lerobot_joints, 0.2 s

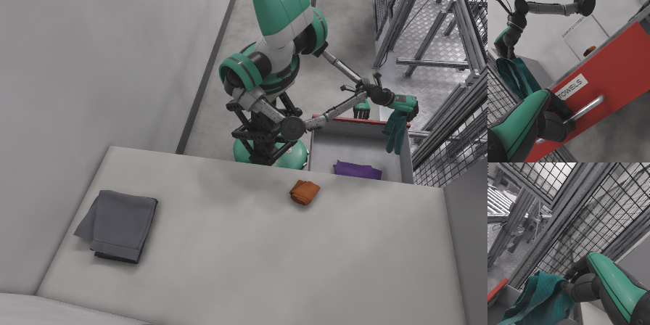R joints 77 -1 -68 78 25 -55 44, 596 218 1017, 36 26 -89, 74 51 45, 0, tips 19 41 124, 20 56 126, 2 50 125, -13 47 122, -27 49 109. L joints -14 38 7 88 125 -59 -105, 395 281 721, 37 -52 -77, -44 63 -64, 0, tips 15 -39 124, 21 -51 124, 4 -50 124, -13 -54 122, -29 -54 110. Torso joints 240. Base. Camera 709 -722 1950, -40 29 -87, 68 72 -8
{"right_j1.pos": 77.2, "right_j2.pos": -0.6, "right_j3.pos": -67.8, "right_j4.pos": 77.6, "right_j5.pos": 24.7, "right_j6.pos": -54.5, "right_j7.pos": 43.8, "right_grip.pos": 0, "right_thumb_x.pos": 19.0, "right_thumb_y.pos": 41.5, "right_thumb_z.pos": 123.8, "right_index_x.pos": 19.9, "right_index_y.pos": 56.0, "right_index_z.pos": 126.1, "right_middle_x.pos": 1.6, "right_middle_y.pos": 49.9, "right_middle_z.pos": 125.2, "right_ring_x.pos": -12.5, "right_ring_y.pos": 47.3, "right_ring_z.pos": 121.7, "right_little_x.pos": -27.1, "right_little_y.pos": 49.0, "right_little_z.pos": 109.4, "left_j1.pos": -14.0, "left_j2.pos": 37.6, "left_j3.pos": 6.6, "left_j4.pos": 87.9, "left_j5.pos": 125.4, "left_j6.pos": -59.3, "left_j7.pos": -104.8, "left_grip.pos": 0, "left_thumb_x.pos": 15.4, "left_thumb_y.pos": -39.4, "left_thumb_z.pos": 123.5, "left_index_x.pos": 20.8, "left_index_y.pos": -51.4, "left_index_z.pos": 124.3, "left_middle_x.pos": 3.9, "left_middle_y.pos": -49.9, "left_middle_z.pos": 124.2, "left_ring_x.pos": -13.1, "left_ring_y.pos": -53.8, "left_ring_z.pos": 121.6, "left_little_x.pos": -28.7, "left_little_y.pos": -54.5, "left_little_z.pos": 110.2, "t1.pos": 239.6, "forward.pos": 0.0, "left.pos": 0.0, "turn_left.pos": 0.0}

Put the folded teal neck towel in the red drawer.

{"right_j1.pos": 78.8, "right_j2.pos": -2.3, "right_j3.pos": -71.4, "right_j4.pos": 74.1, "right_j5.pos": 24.6, "right_j6.pos": -51.3, "right_j7.pos": 46.4, "right_grip.pos": 0, "right_thumb_x.pos": 21.1, "right_thumb_y.pos": 77.0, "right_thumb_z.pos": 103.3, "right_index_x.pos": 19.5, "right_index_y.pos": 32.0, "right_index_z.pos": 114.8, "right_middle_x.pos": 4.5, "right_middle_y.pos": 39.9, "right_middle_z.pos": 119.8, "right_ring_x.pos": -12.5, "right_ring_y.pos": 47.3, "right_ring_z.pos": 121.8, "right_little_x.pos": -27.0, "right_little_y.pos": 49.0, "right_little_z.pos": 109.4, "left_j1.pos": -14.2, "left_j2.pos": 38.0, "left_j3.pos": 6.8, "left_j4.pos": 88.2, "left_j5.pos": 125.8, "left_j6.pos": -59.2, "left_j7.pos": -103.6, "left_grip.pos": 0, "left_thumb_x.pos": 17.6, "left_thumb_y.pos": -74.6, "left_thumb_z.pos": 103.6, "left_index_x.pos": 19.8, "left_index_y.pos": -38.4, "left_index_z.pos": 118.3, "left_middle_x.pos": 4.9, "left_middle_y.pos": -45.9, "left_middle_z.pos": 122.2, "left_ring_x.pos": -12.6, "left_ring_y.pos": -52.4, "left_ring_z.pos": 121.3, "left_little_x.pos": -28.0, "left_little_y.pos": -47.9, "left_little_z.pos": 108.3, "t1.pos": 239.6, "forward.pos": -0.1, "left.pos": 0.1, "turn_left.pos": 0.0}
